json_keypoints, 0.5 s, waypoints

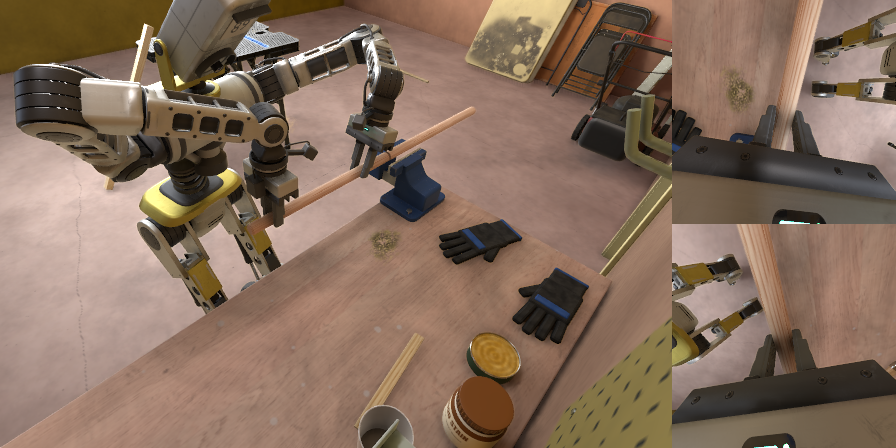R 354 -113 168, 1 0 -100, 98 -21 1, 24. L 410 141 170, -6 -25 -97, -98 21 0, 24. Camera 766 -557 708, -37 63 -68, 83 55 6
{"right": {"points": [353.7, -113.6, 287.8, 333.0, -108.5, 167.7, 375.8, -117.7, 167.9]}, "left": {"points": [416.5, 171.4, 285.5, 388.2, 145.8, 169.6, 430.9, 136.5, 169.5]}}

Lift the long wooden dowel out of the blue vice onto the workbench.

{"right": {"points": [354.3, -302.9, 287.3, 345.4, -300.0, 167.3, 364.8, -305.3, 167.4]}, "left": {"points": [433.4, -21.1, 286.1, 414.7, -48.0, 170.2, 434.0, -53.5, 170.1]}}
